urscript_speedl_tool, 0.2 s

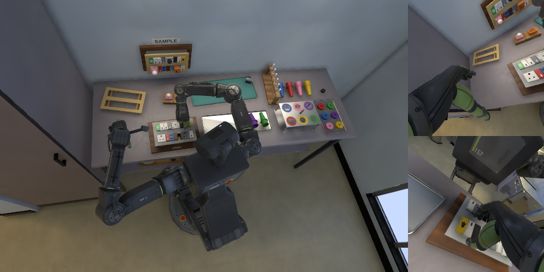R 29 1289 697, 3 100 0, 18 0 -98, 57, tips 14 10 124, 24 82 126, 5 82 125, -10 42 58, -22 40 53. L -258 1072 489, 0 100 0, 41 0 -91, 96, tips 15 12 123, 21 -106 124, 4 -106 125, -13 -107 122, -28 -104 102. Base. Camera 1377, 10 90 42, 99 -11 0

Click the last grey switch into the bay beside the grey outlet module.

speedl(in_tool([0.170, -0.108, -0.074, 0.00, -0.05, 1.17]), a=5) # right
rq_move(109) # right
set_thumb([0.005, 0.017, 0.001]) # right
set_index([0.000, -0.012, 0.001]) # right
set_middle([-0.001, -0.013, 0.000]) # right
set_ring([0.000, -0.009, 0.005]) # right
set_little([0.004, -0.006, 0.003]) # right
speedl(in_tool([-0.003, 0.001, 0.001, 0.00, 0.00, 0.00]), a=5) # left
rq_move(0) # left
set_thumb([0.000, 0.000, 0.000]) # left
set_index([0.000, 0.000, 0.000]) # left
set_middle([0.000, 0.000, 0.000]) # left
set_ring([0.000, 0.000, 0.000]) # left
set_little([0.000, 0.000, 0.000]) # left
set_base([0.000, 0.000, 0.00])
